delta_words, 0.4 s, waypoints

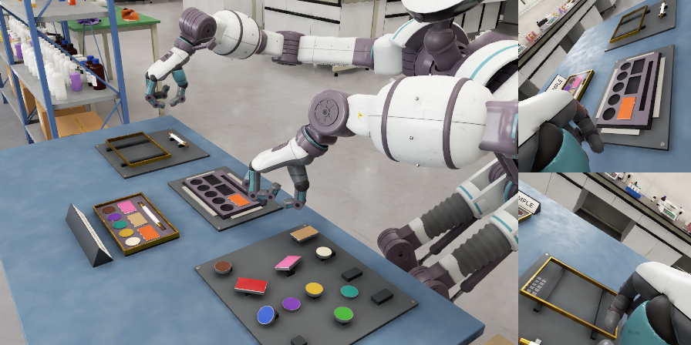R -270 451 1321, -1 100 -1, -88 -2 -48, 4, tips 24 41 133, 27 75 135, 8 54 93. L 33 507 846, -2 100 -3, 96 1 -29, 17, tips 24 -32 134, 26 -85 136, 9 -55 93. Camera 554, 0 45 89, 100 0 0

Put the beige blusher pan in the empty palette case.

R right 0 open 1t500500500i500500500m500501500 L right 40 down 13 near 43 tipaway 1 cw 26 tipright 1 close 1t500499500i500500500m500501499
